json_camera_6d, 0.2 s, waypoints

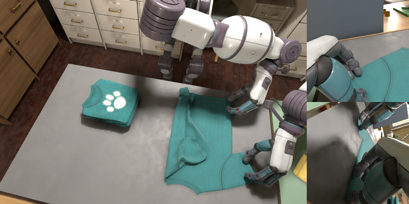R 319 7 768, -57 39 72, -18 80 -57, 32, tips 21 32 153, 30 84 155, 6 84 154. L 327 219 647, -41 55 73, 5 -79 61, 32, tips 22 -32 153, 30 -85 155, 5 -84 155. Base. Camera 694, 0 -50 -87
{"right": {"position": [0.319, 0.007, 0.768], "rotation": [0.801, 0.453, 0.391, -0.178, 0.804, -0.568], "gripper": 0.032, "thumb": [0.021, 0.032, 0.153], "index": [0.030, 0.084, 0.155], "middle": [0.006, 0.084, 0.154]}, "left": {"position": [0.327, 0.219, 0.647], "rotation": [-0.911, -0.286, -0.297, 0.047, -0.788, 0.614], "gripper": 0.032, "thumb": [0.022, -0.032, 0.153], "index": [0.030, -0.085, 0.155], "middle": [0.005, -0.084, 0.155]}, "base": [0.000, 0.000, 0.000]}

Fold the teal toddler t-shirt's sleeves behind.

{"right": {"position": [0.319, 0.010, 0.772], "rotation": [0.801, 0.453, 0.391, -0.178, 0.804, -0.567], "gripper": 0.032, "thumb": [0.021, 0.031, 0.153], "index": [0.030, 0.084, 0.155], "middle": [0.006, 0.084, 0.154]}, "left": {"position": [0.327, 0.221, 0.650], "rotation": [-0.911, -0.290, -0.292, 0.055, -0.789, 0.612], "gripper": 0.032, "thumb": [0.020, -0.032, 0.153], "index": [0.030, -0.084, 0.154], "middle": [0.006, -0.084, 0.154]}, "base": [0.000, 0.000, 0.000]}
